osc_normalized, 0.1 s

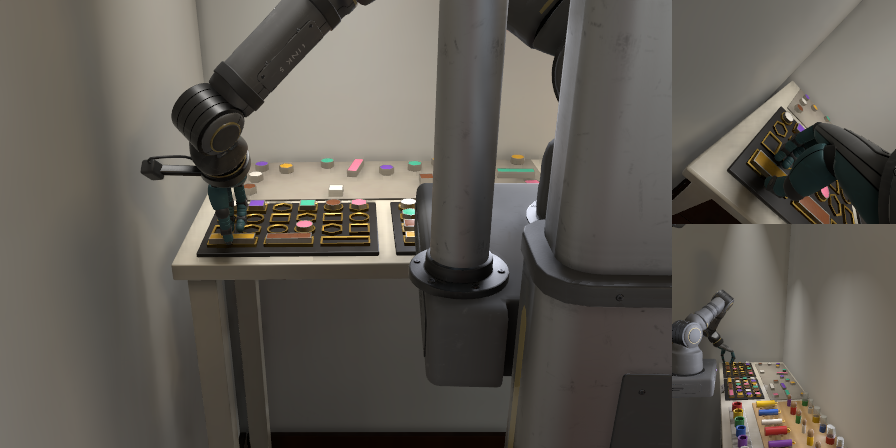R 228 438 29, 1 0 -100, 100 0 1, 22, tips 13 22 105, 18 57 106, 3 56 105. Base. Camera -618 224 430, 91 7 -42, 7 -100 -2

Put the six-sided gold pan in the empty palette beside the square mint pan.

[0.051, -0.005, 0.048, 0.000, -0.001, -0.007, 0.45, 0.000, 0.000, 0.000, 0.000, 0.007, 0.000, 0.000, 0.000, 0.000, 0.000, 0.000, 0.000]
